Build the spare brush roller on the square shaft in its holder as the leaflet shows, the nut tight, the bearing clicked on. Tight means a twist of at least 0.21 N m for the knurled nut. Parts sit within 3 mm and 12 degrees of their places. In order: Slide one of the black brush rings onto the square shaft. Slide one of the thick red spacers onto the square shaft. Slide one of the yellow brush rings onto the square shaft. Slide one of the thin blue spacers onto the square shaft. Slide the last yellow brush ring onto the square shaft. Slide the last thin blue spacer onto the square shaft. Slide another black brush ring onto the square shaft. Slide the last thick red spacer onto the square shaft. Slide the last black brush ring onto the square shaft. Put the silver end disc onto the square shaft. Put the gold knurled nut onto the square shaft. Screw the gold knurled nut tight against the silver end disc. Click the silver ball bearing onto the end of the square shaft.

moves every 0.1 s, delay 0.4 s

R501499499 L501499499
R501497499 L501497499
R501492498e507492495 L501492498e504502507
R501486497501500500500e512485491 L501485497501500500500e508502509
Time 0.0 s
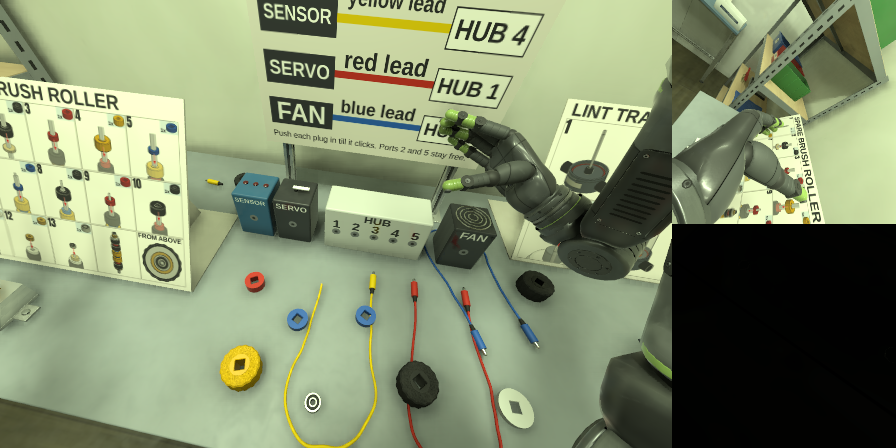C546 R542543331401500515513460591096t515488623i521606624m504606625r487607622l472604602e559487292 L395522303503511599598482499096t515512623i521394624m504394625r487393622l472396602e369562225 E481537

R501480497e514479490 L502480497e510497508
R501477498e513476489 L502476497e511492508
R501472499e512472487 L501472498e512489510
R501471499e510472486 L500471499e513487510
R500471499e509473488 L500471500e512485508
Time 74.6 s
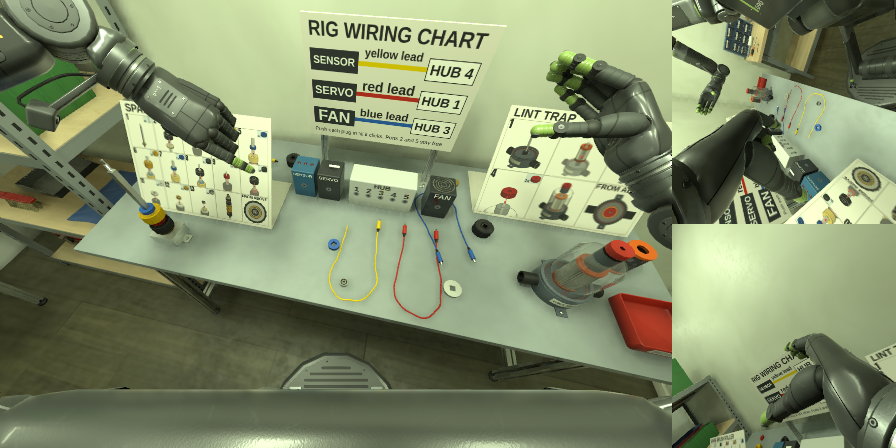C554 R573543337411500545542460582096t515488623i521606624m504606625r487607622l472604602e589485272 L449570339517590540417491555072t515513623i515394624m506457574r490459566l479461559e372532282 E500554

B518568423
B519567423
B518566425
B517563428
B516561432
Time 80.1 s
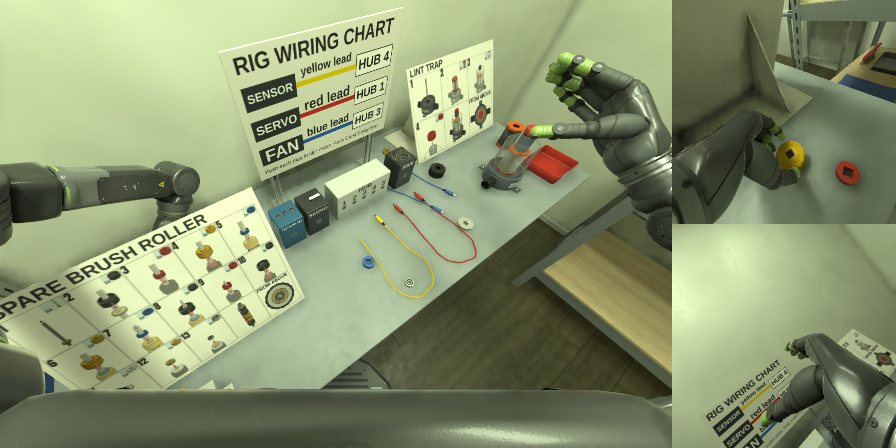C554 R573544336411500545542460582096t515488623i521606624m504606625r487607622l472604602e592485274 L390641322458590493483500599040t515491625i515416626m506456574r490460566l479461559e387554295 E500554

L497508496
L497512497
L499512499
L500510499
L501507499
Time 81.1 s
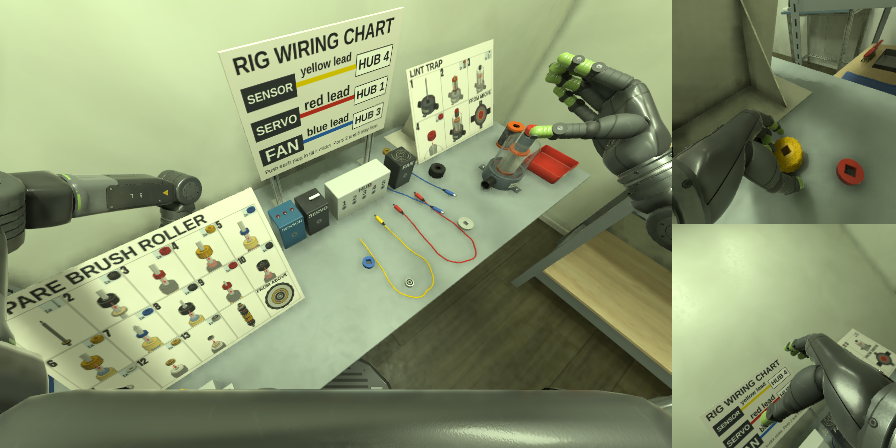C554 R573544336411500545542461582096t515488623i521606624m504606625r487607622l472604602e592485274 L389647321458590493483500598052t515499624i515408626m506456574r490460566l479461559e388558295 E500554

Li500504500
Lt500496500i500504500
Lt500496500i500504500
Lt500496500i500504500
Lt500496500i500504500
Lt500496500i500504500
Li500504500
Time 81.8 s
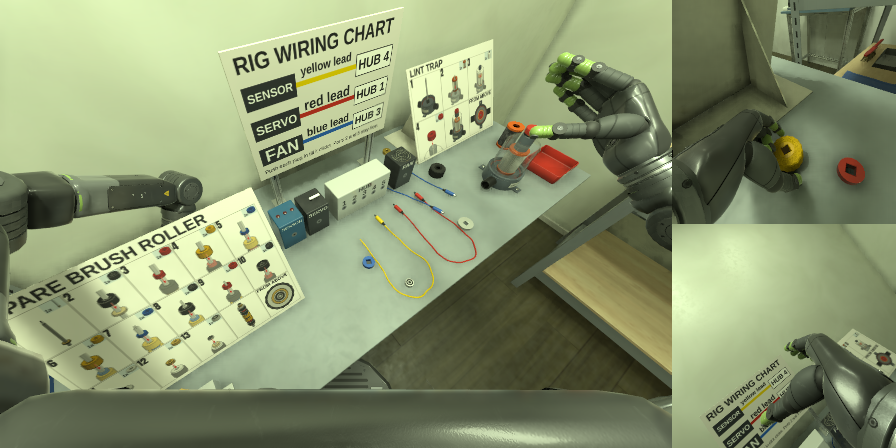C554 R573544336411500545542461582096t515488623i521606624m504606625r487607622l472604602e592485274 L389648321458590493483500598042t515492624i515414626m506456574r490460566l479461559e388558295 E500554

Lt500497500i500504500
Lt500497500i500505500
Lt500497500i500505500
Lt500496500i500505500
Li500503500
Lt501492499i501507499m500500498r500500498l500499498
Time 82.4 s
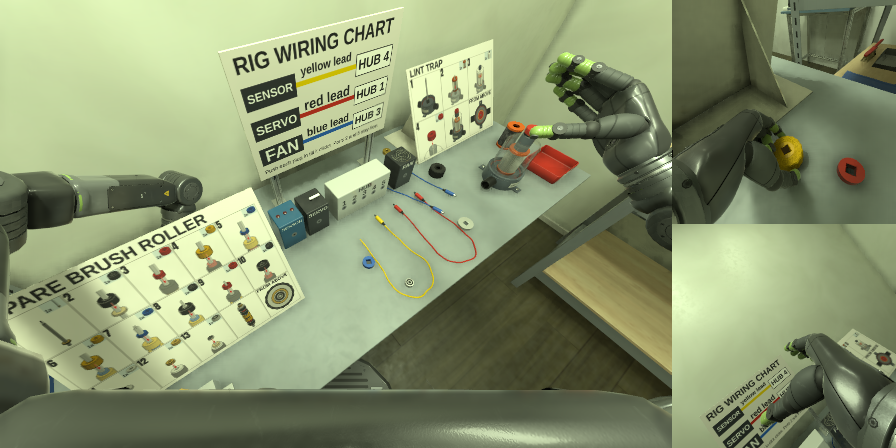C554 R573544336411500545542461582096t515488623i521606624m504606625r487607622l472604602e592485274 L389648321458590493483500598034t515487624i515420626m506456574r490460566l479461559e388558295 E500554

Lt501488498i501511498m500500497r500500497l501500497
L500497499m500500497
L500492499t501487499i501513498m500500497r500500497l501499497
L500486499m500500497r500500497l501500498
L500481500m500500497l500500498
L500478499m500500497r500500497l500500498
L500477499
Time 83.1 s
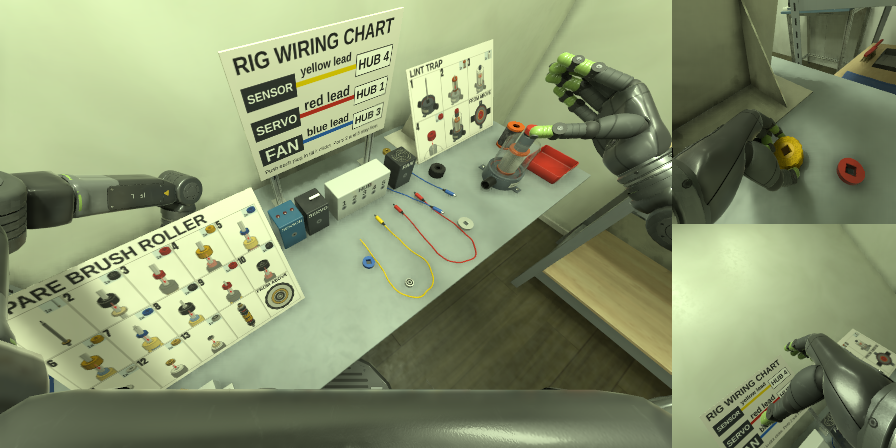C554 R573544336411500545542461582096t515488623i521606624m504606625r487607622l472604602e592485274 L389647321458590493483500599030t515485624i515423625m506456571r490460563l479461556e388557295 E500554

L500482499m500500497r500499497l500499498
L500490499
L500497499499500500500m500500497r500499498l500499498
hold
hold
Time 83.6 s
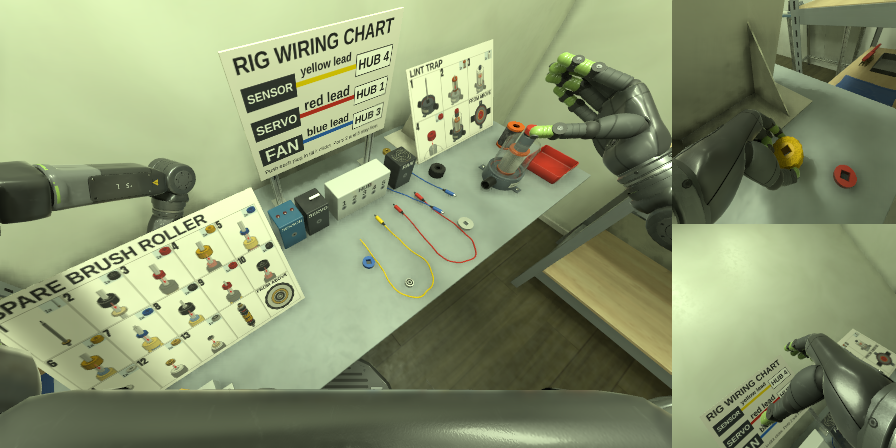C554 R573544336411500545542460582096t515488623i521606624m504606625r487607622l472604602e592485274 L389637322458590493483499599030t515485625i515423625m506456567r490460559l479460553e385552293 E500554

L501491502501505500500m500499499r499499499l500499499
L502482505503510500500
L503477508504514501500
L503479509504515501500r500498499
L503480510503516501500
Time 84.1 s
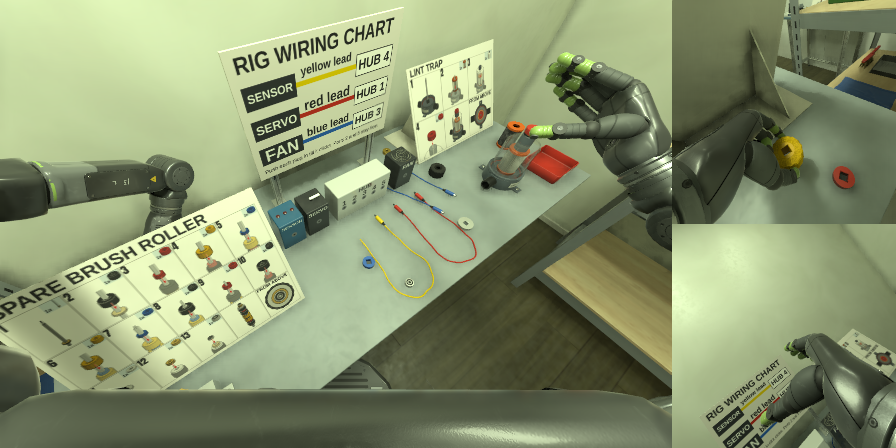C554 R573544336411500545542461582096t515488623i521606624m504606625r487607622l472604602e592485274 L389635322458590493485500599030t515485625i515423625m506456564r490459557l478459551e385551293 E500554

L503480510503516501500
L504480510503517501500
L504480510504516501500e499484497
L504479510504516501500
L505479510504516501500
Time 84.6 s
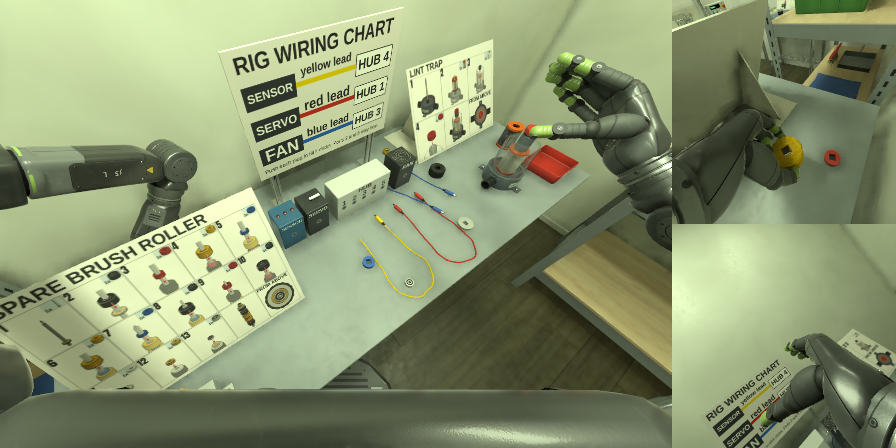C554 R573544336411500545542461582096t515488623i521606624m504606625r487607622l472604602e592485274 L391625328457590511512494599031t515485625i515423625m506455563r490457556l478458551e383544291 E500554

L506478510503517500500
L507478511503517500500
L508477511503516500500
L509476511503516500500
L511474512503516499500
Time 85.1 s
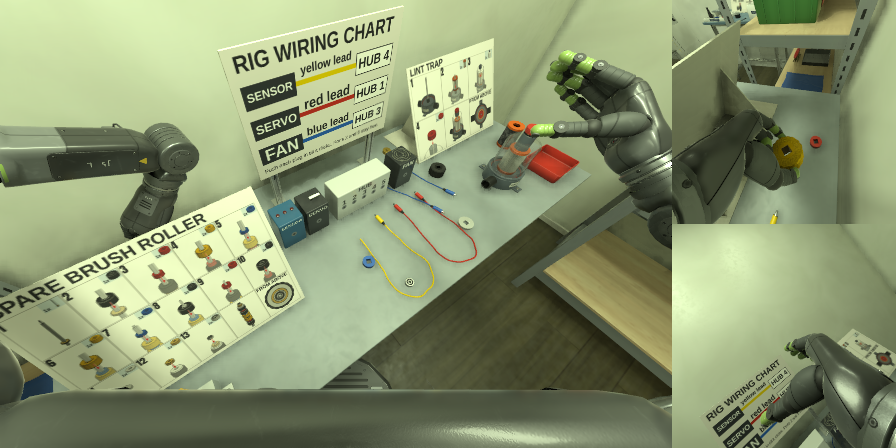C554 R573543336411500545542461582096t515488623i521606624m504606625r487607622l472604602e592485274 L393614334462588528540488591031t515485625i515423625m506455563r490457556l478458551e382537290 E500554

L512472512503516499500
L515470512503516498500
L518469512503517498500
L522468511502517498500
L524467510502517498500e505482498
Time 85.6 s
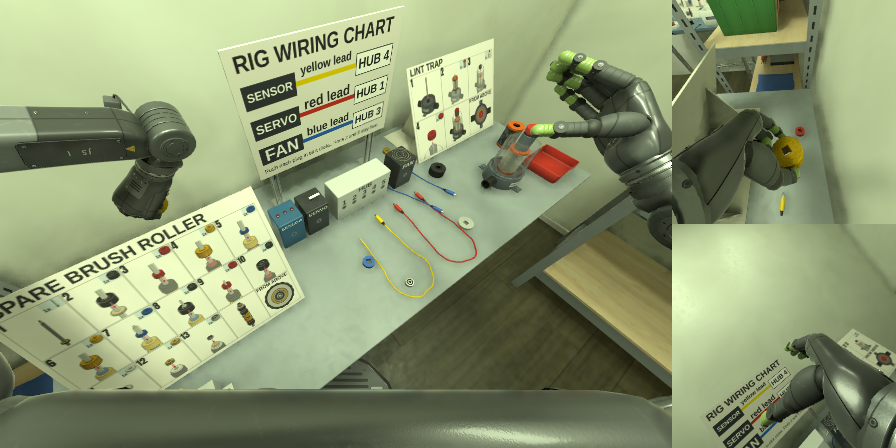C554 R573543336411500545542461582096t515488623i521606624m504606625r487607622l472604602e592485274 L399602341474587542564483575031t515485625i515423625m506455563r490457556l478458551e381531287 E500554

L527467508501516498500
L529468506500516499500
L531471503500517500500
L531472502500517501500
L532475501500517502500
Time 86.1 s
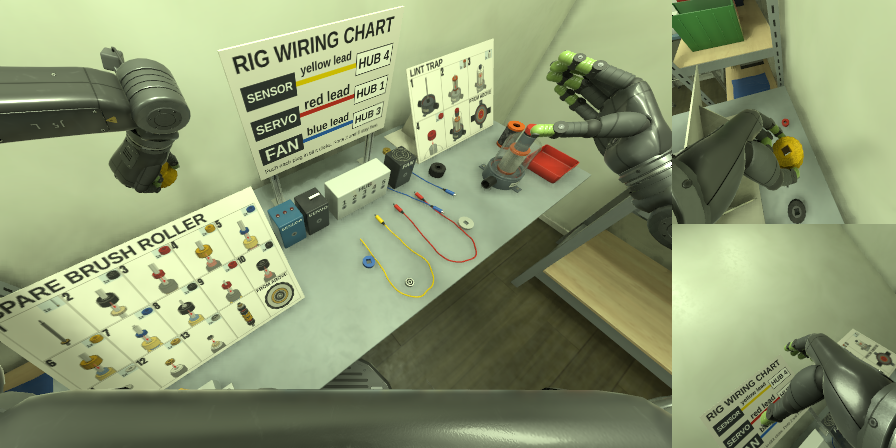C554 R573543336411500545542461582096t515488623i521606624m504606625r487607622l472604602e592485274 L410586347491586551582478552031t515485625i515423625m506455563r490457556l478458551e383523285 E500554

L532476500499517503500
L532478499499516503500
L533479499499516503500
L533480500499516504500e518483506
L534480500499516505500
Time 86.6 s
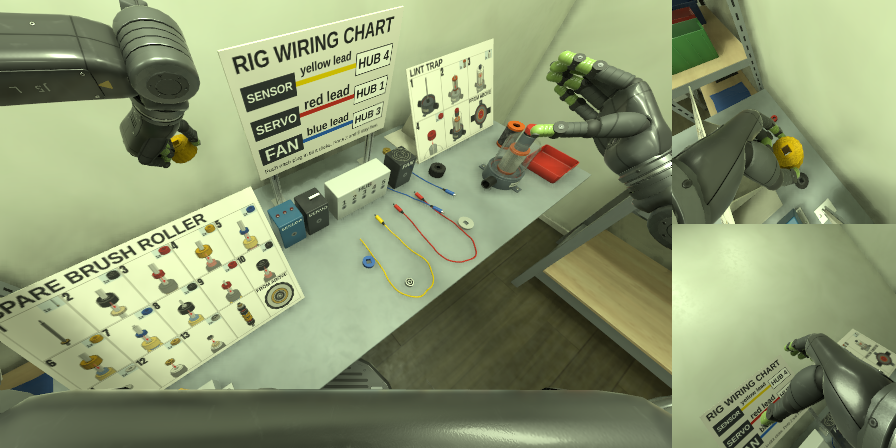C554 R573543336411500545542461582096t515488623i521606624m504606625r487607622l472604602e592485274 L427573349504586551595481526031t515485625i515423625m506455563r490457556l478458551e388516287 E500554

L535481501499516505500
L536482502499515505500
L533484504499514506500
L527487503499511505500
L516492502499507503500
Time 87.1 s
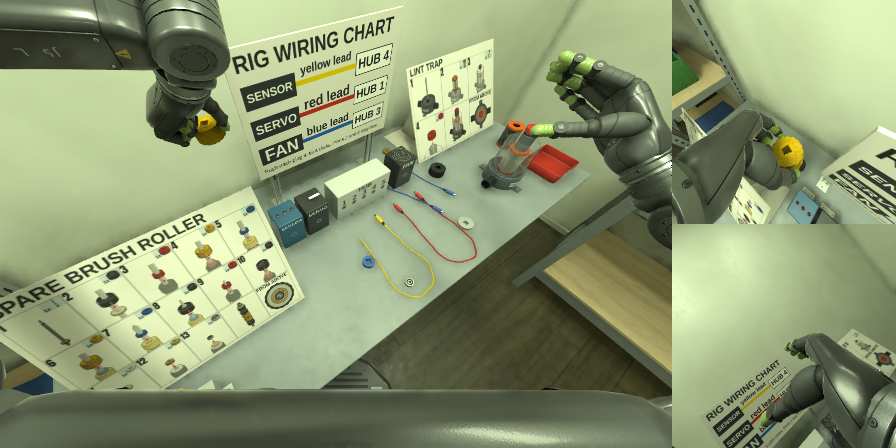C554 R573543336411500545542461582096t515488623i521606624m504606625r487607622l472604602e592485274 L445563349511588546599489498031t515485625i515423625m506455563r490457556l478458551e397508291 E500554

hold
hold
hold
hold
hold
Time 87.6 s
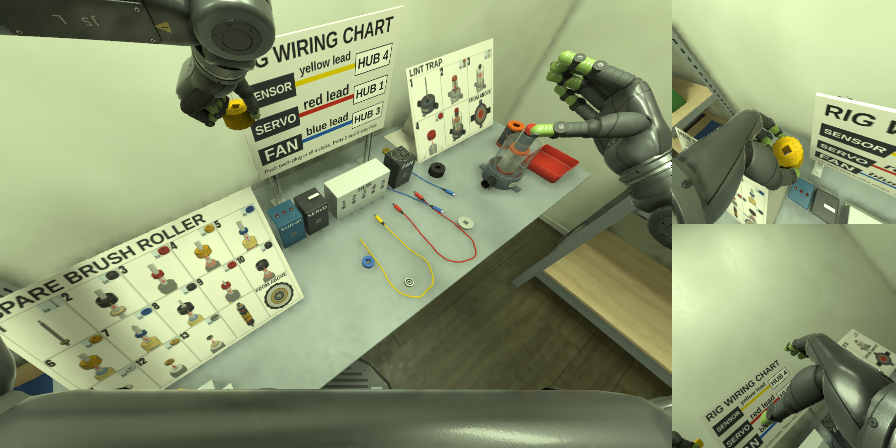C554 R573543336411500545542461582096t515488623i521606624m504606625r487607622l472604602e591485274 L456558350512590543598496482031t515485625i515423625m506455563r490457556l478458551e405504294 E500554

L498499498
hold
hold
hold
B499499503
B495498511
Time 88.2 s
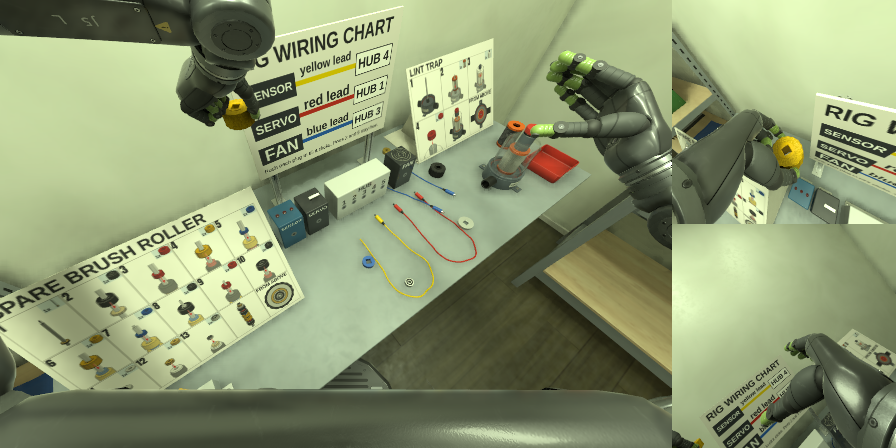C554 R573543336411500545542461582096t515488623i521606624m504606625r487607622l472604602e591485274 L456558350512590543598495482031t515485625i515423625m506455563r490457556l478458551e405504294 E500554

B490495522
B486492534
B481488546
B477486556
B473483565
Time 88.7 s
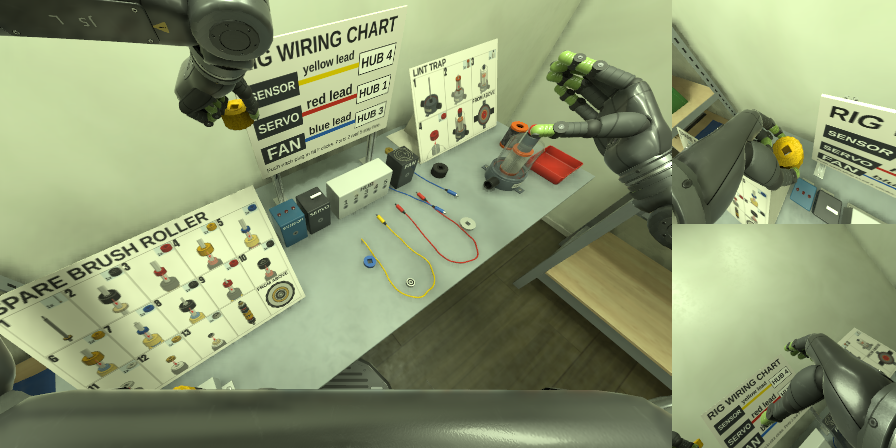C554 R573544336411500545542461582096t515488623i521606624m504606625r487607622l472604602e592485273 L456558350512590543598495483031t515485625i515423625m506455563r490457556l478458551e405504293 E500554

B471481573
B468480578
B467479581
B467479582
B467478583
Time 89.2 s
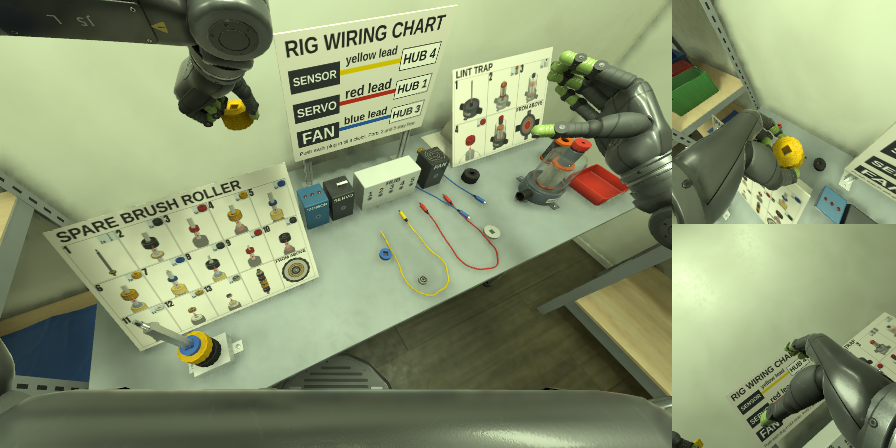C554 R573543336411500545542460582096t515488623i521606624m504606625r487607622l472604602e592485273 L456558350512590543598495482031t515485625i515423625m506455563r490457556l478458551e405504293 E500554

B468479580
B469480576
B472483569
B475485561
B479487552
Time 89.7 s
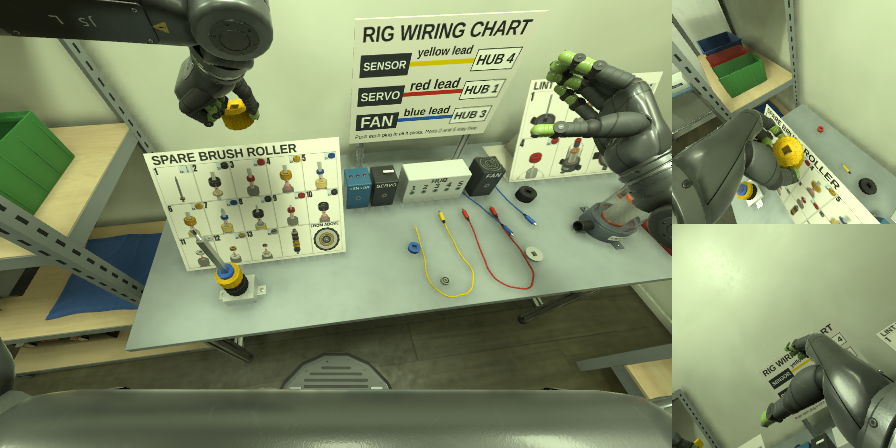C554 R573543337411500545542460582096t515488623i521606624m504606625r487607622l472604602e592485274 L456558350512590543598495482031t515485625i515423625m506455563r490457556l478458551e405504294 E500554

B483489541
B488492530
B493496517
hold
hold
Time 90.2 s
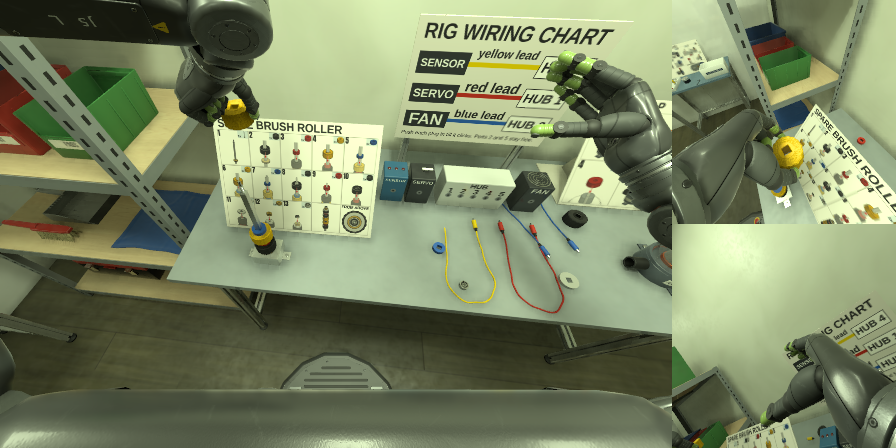C554 R573543337411500545542460582096t515488623i521606624m504606625r487607622l472604602e592485274 L456558350512589543598495482031t515485625i515423625m506455563r490457556l478458551e405504294 E500554

hold
hold
hold
hold
L501496490501503500500e499492493
